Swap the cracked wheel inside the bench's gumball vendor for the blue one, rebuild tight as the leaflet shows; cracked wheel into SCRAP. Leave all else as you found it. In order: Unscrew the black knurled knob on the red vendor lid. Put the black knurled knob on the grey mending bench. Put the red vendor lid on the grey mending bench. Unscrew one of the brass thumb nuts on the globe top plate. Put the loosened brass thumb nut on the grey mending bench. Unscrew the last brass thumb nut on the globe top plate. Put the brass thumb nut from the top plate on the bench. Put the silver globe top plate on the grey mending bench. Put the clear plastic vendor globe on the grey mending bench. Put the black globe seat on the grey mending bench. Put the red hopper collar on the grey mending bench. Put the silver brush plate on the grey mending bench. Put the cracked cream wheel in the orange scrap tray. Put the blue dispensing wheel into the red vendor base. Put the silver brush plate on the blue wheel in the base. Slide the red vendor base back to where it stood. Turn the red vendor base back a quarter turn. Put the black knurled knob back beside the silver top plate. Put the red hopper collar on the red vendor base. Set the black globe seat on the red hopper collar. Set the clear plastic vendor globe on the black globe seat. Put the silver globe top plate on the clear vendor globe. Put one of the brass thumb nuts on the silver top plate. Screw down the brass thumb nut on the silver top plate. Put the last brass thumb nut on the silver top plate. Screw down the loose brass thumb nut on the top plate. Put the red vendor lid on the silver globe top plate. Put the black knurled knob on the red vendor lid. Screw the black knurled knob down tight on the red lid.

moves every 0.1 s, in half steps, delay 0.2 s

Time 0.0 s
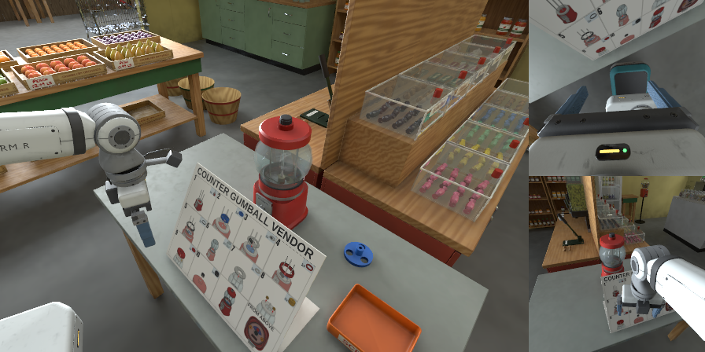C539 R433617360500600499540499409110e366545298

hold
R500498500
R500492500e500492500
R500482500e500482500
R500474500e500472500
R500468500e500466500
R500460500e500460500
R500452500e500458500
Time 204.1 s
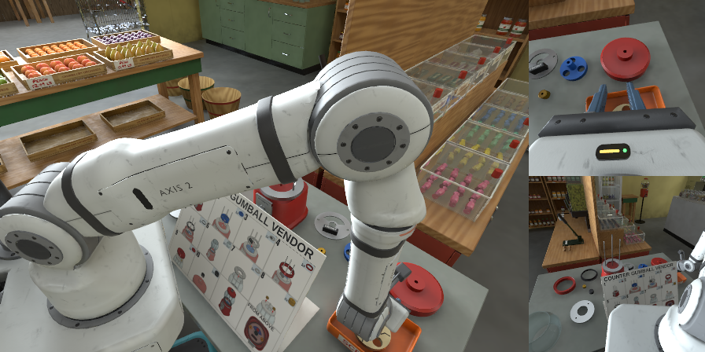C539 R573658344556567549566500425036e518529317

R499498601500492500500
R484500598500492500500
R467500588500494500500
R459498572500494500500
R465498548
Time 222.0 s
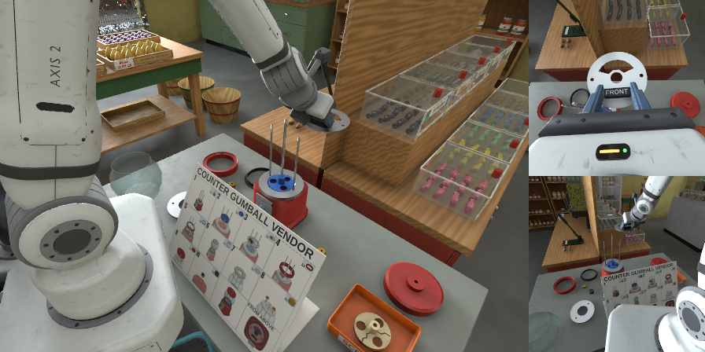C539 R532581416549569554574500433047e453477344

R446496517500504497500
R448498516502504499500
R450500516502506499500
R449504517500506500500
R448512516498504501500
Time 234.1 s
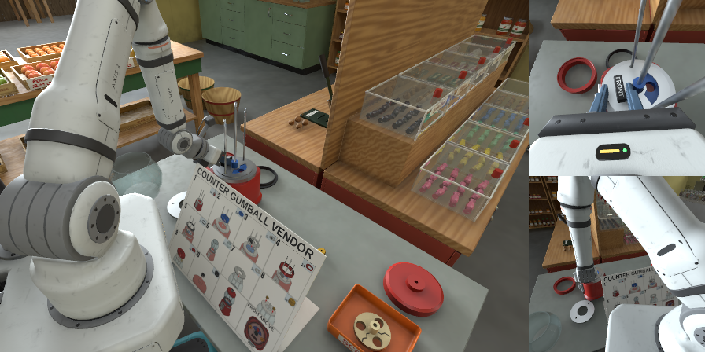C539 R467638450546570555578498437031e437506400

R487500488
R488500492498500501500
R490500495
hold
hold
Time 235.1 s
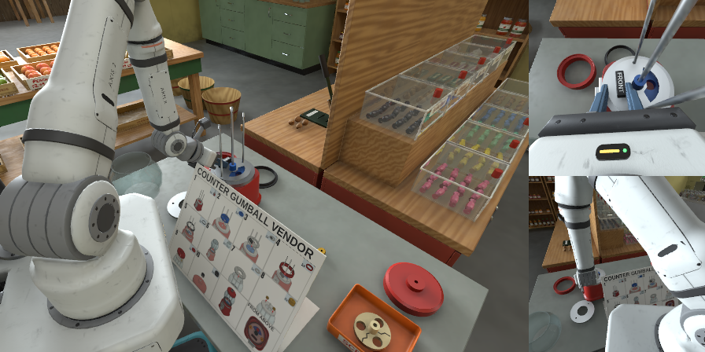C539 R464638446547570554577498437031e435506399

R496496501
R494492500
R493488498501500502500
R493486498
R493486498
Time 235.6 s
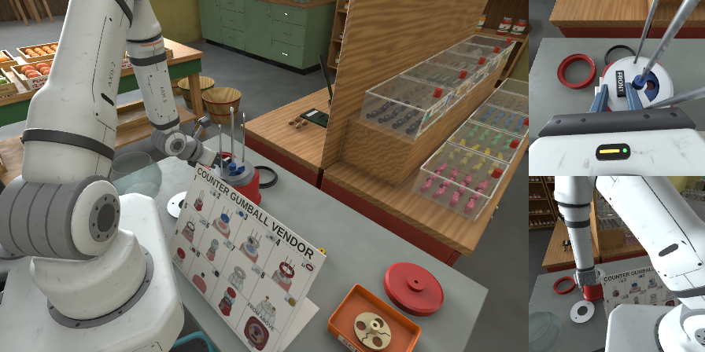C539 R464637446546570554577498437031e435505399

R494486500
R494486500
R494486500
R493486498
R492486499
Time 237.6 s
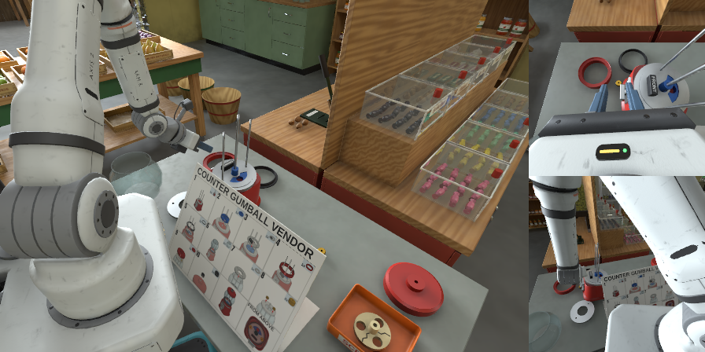C539 R451627453545570555578499437033e426498392

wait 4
R502490499497498503507
R505478496492494506500
R509458492485488513500
R511442491477478517500
R508442494479464515500
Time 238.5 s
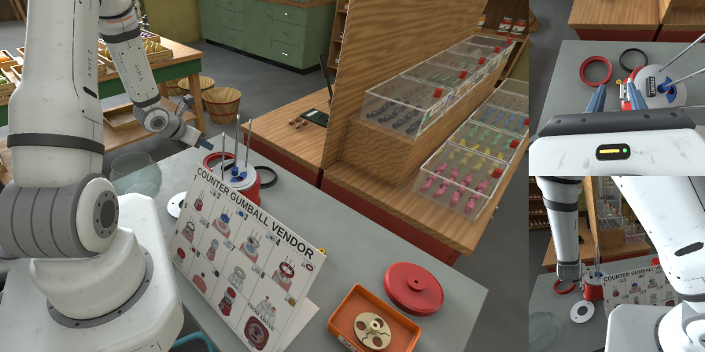C539 R452624452541574554580499440040e427495389

R505454496483456511500
R503466497485458507500
R500472497488464505500
R500476497491470505500
R503484497494482502500
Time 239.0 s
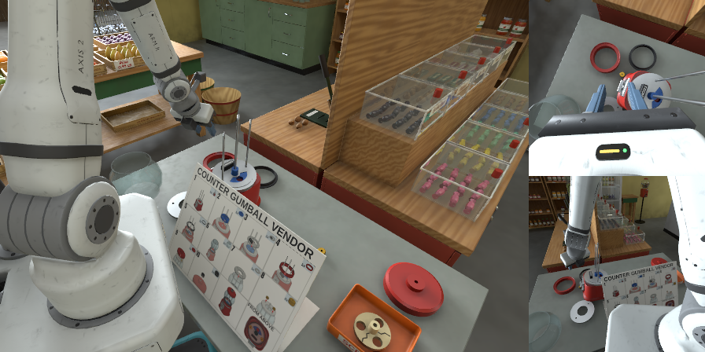C539 R454611451516585550595500470040e435484372

hold
hold
hold
R503494500502508506500
R504486502503514513500
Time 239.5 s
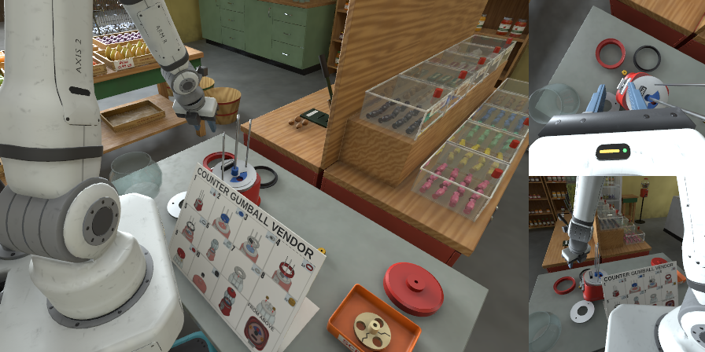C539 R454608450509587548598501481040e437482369

R505480503503518516500
R505478503504520517500
R505474503503522519500
R507472505503526521500
R508470503501528526500
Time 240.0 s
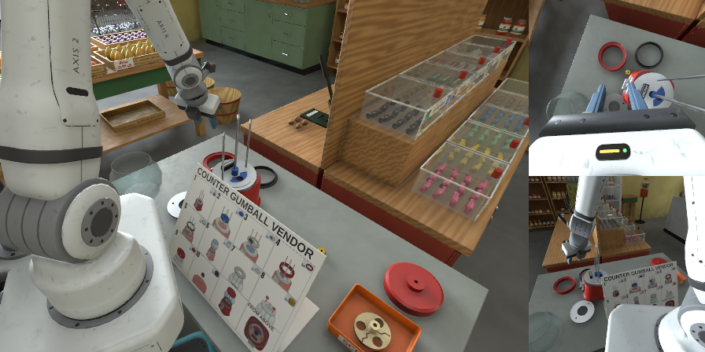C539 R455604451505587550593514467040e438481366

R511470501499530527500
R513470500498532525500
R513470500498534525500
R516470497496536527500
R519472494495538528500
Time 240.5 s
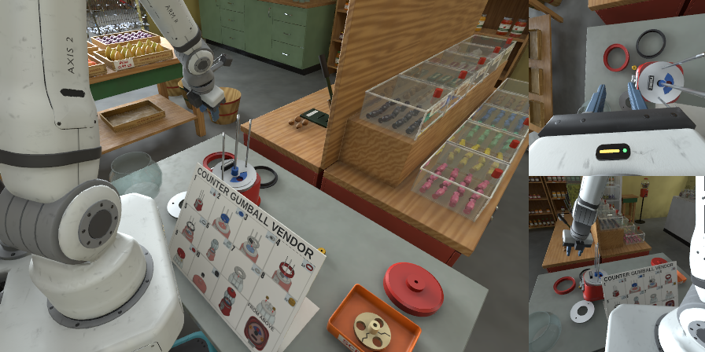C539 R458596451499587549575533443040e439479361

R519472492492538528500
R519476489491538526500
R521478487488540526500
R522482486487542524500
R524484485485544523500
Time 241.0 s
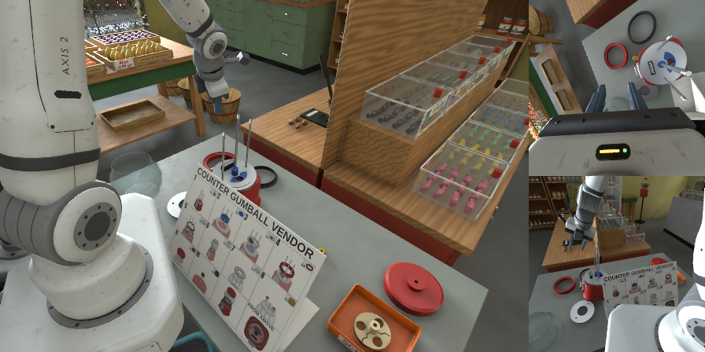C539 R463588449493589544540543419040e440477357

R523484481484544521500
R524486479483544520500
R526490478483542520500
R525492476481542518500
R525492476482542516500
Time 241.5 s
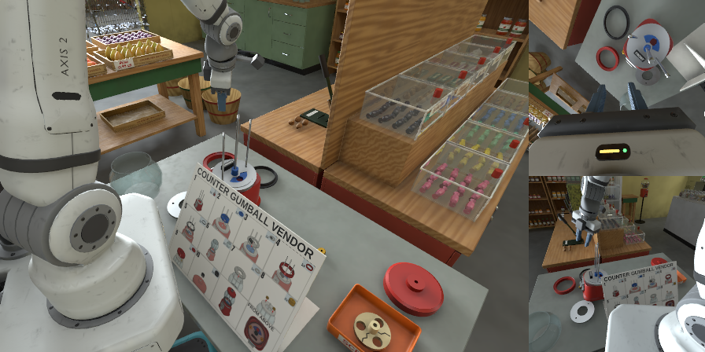C539 R470584444490594534495534406040e442477355

R525492476482540513500
R523494475481540511500
R523496475481538508500
R520496478482534507500
R519496479484532506500
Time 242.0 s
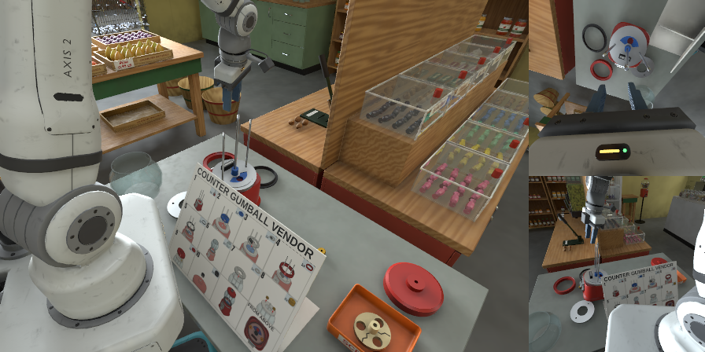C539 R476582437489597522456515411040e444478355

R519496482487530503500
R517496483490524503500
R512496487490520503500
R506498492493512501500
hold
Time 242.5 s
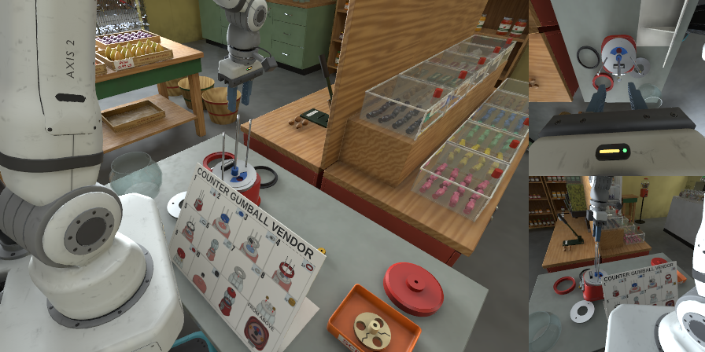C539 R481581432489599512433502425040e446478356

R500498500
hold
hold
hold
hold
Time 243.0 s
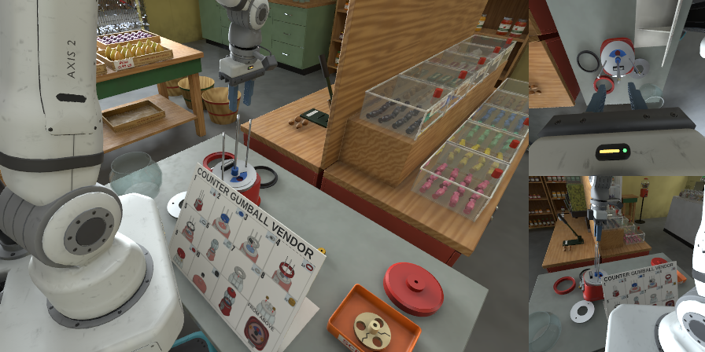C539 R482581431489599510431500428040e447478356

R499512498
R497524497500502500500
R495540497
R493550498
R493552501
R494550502
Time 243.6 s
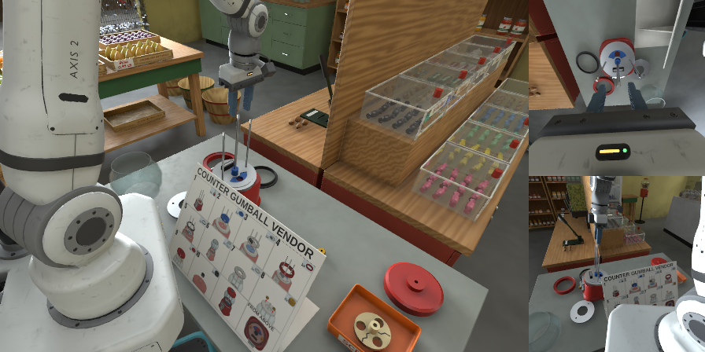C539 R481586431489599511430500428040e447479357

R495550504
R494548505
R495540504
R497528503
R498514501
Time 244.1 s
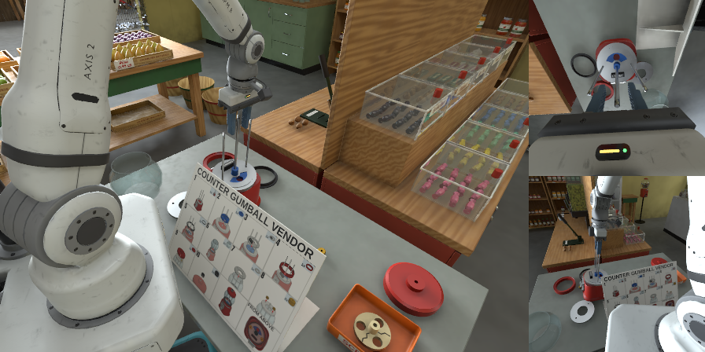C539 R480600432489599510430500428040e451483364

R500504500
hold
R500500500499502498460
R500500500
R500500500500500500500
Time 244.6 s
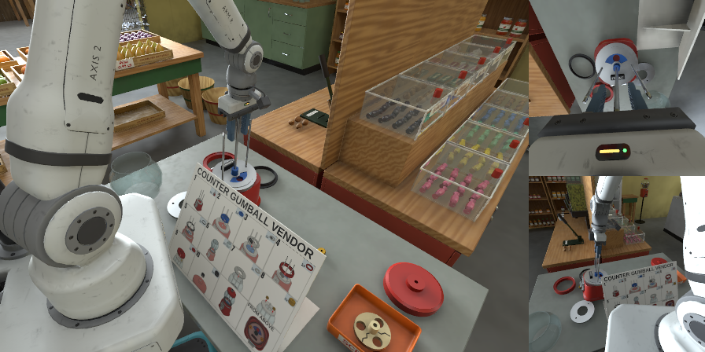C539 R479604432489599511430500428040e452484367

hold
hold
hold
hold
hold
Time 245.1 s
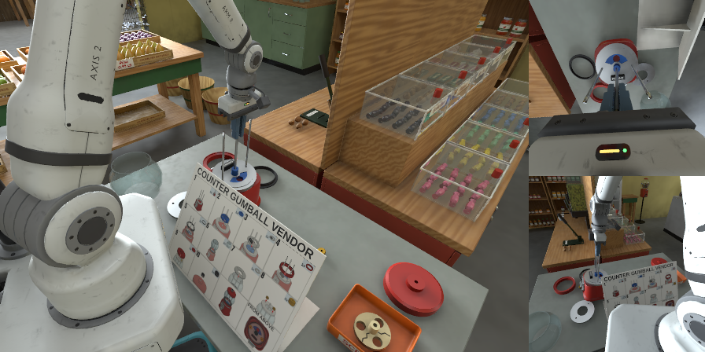C539 R479604432490599510430500429008e452484367

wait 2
R498498501
R497496503499500498500
R494492505
R492488506497500497500
R491484508496500495500
R491482508
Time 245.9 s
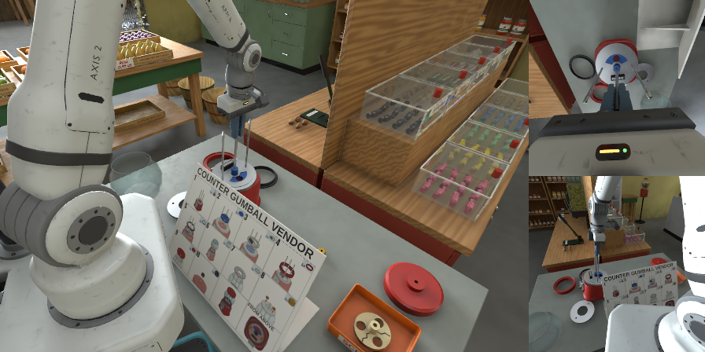C539 R479604433491599509430500429008e451484367

R491478508497498497500
R491474508497498497500
R491472508497500497500
R492468506499500498500
R492466506500500497500
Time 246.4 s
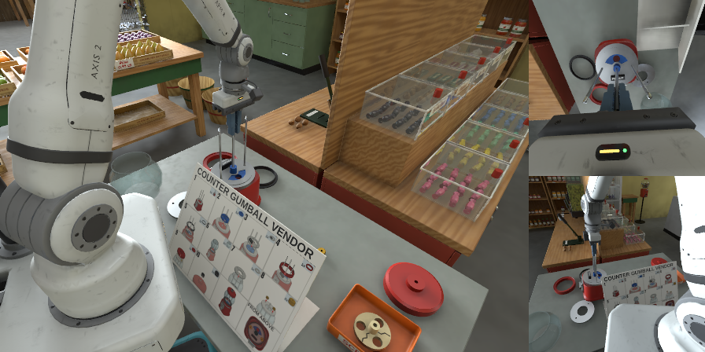C539 R476603435494600505430500429008e449484368

R491466505500500497500
R490466506500500497500
R490444506499500498500
R490444506499500498500
R490458503500500497500
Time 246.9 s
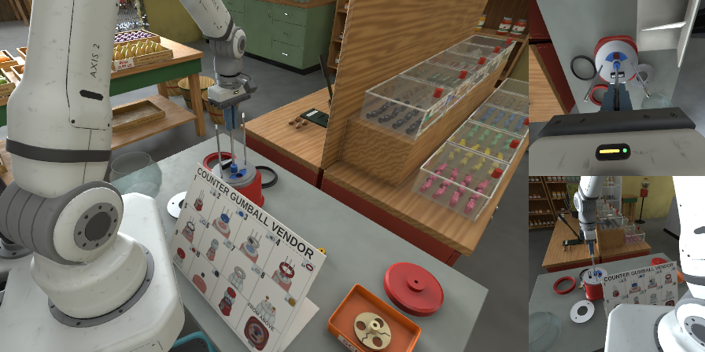C539 R475600438498600501430500429008e447484369

R494474502502500496500
R497474503500500497500
hold
hold
R497476497500500500500
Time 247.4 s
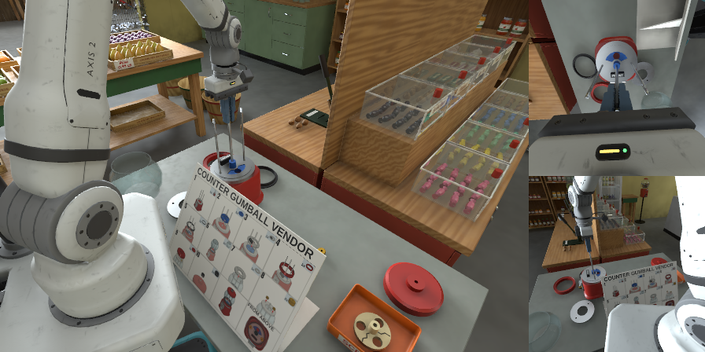C539 R473595439500600501430501429008e445483368

hold
R499476496
hold
hold
hold
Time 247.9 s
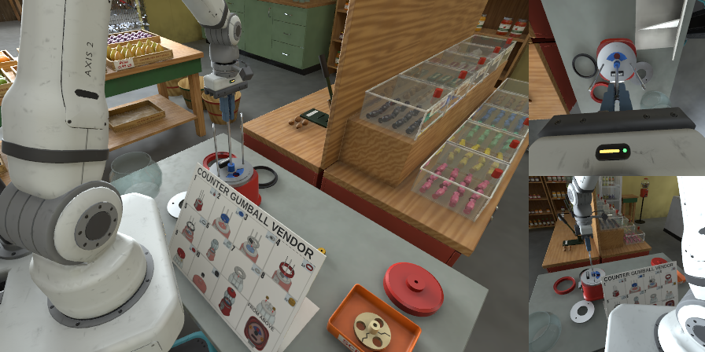C539 R473594439499600501430500429008e445483368

R498486494503500497500
R498486491504500499500
R498488488506500498500
R498488486506500498500
R499488480509500498500
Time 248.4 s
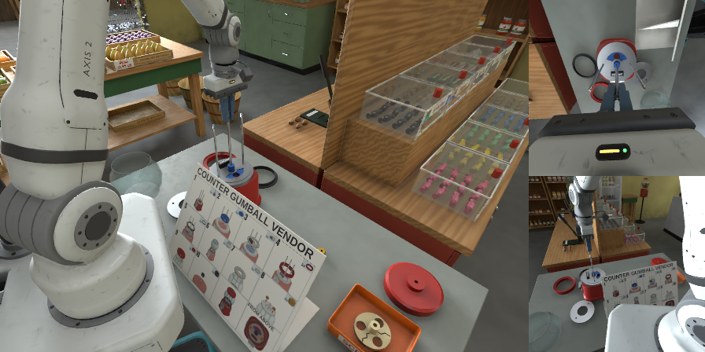C539 R473594438499600502430501429008e445482367

R498490476509500498500
R499500474509500498500
R498500476509500498500
R498500476509502498500
R498500476509502498500
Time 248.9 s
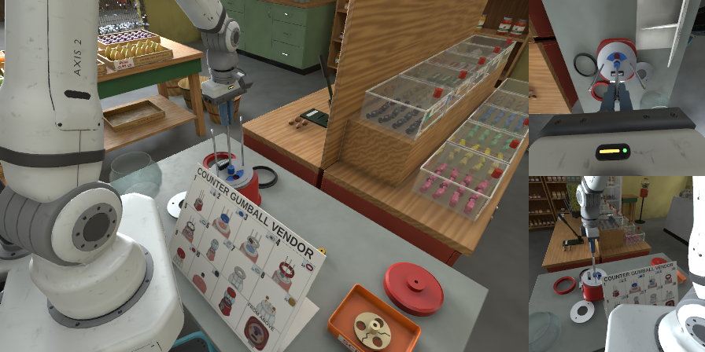C539 R473595433499600509430506429008e444480362

R496498474509500498500
R495496475507500496500
R495494478507504496500
R497492481509508495500
R501492486508512494500
